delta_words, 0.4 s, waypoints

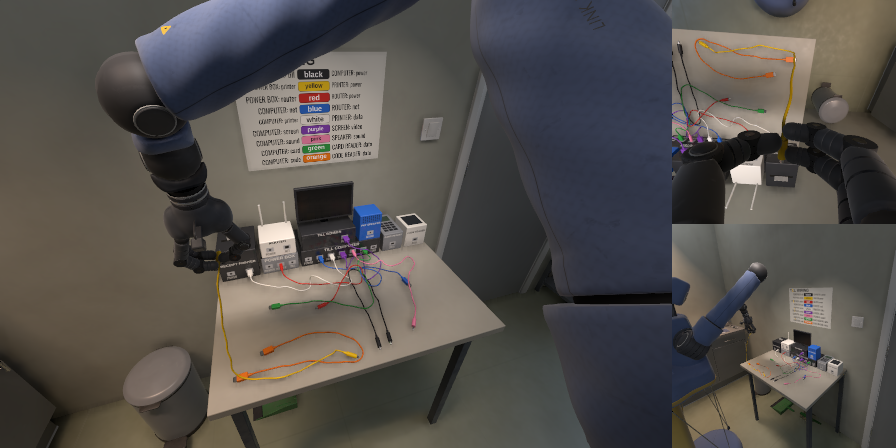R -254 380 448, -6 97 23, -96 1 -29, 2, tips 0 -14 159, 15 8 161, -15 12 161. Base. Head -17 32. Camera 1501, 0 54 84, 100 0 0

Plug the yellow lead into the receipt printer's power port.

R left 52 down 123 away 86 tipnear 4 tipright 1 close 1t500515490i500487492m500487493 B500500500
